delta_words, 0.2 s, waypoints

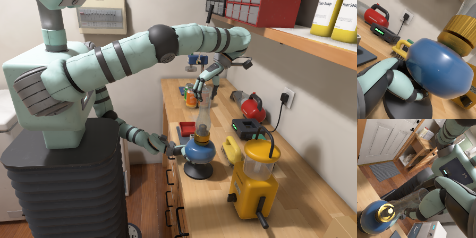R 106 303 712, 0 100 1, -94 0 -35, 30, tips 14 18 104, 20 61 105, 5 60 105. L 106 578 714, 60 17 -78, -79 0 -61, 31, tips 13 -18 104, 18 -59 105, 3 -62 105. Base. Camera 622, 2 48 88, 100 -4 0

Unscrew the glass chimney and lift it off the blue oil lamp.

R up 1 near 1 ccw 26 close 15t500517495i499489497m500491497 L right 0 tipaway 0 close 15t502486497i500507499m499503500 B500500500
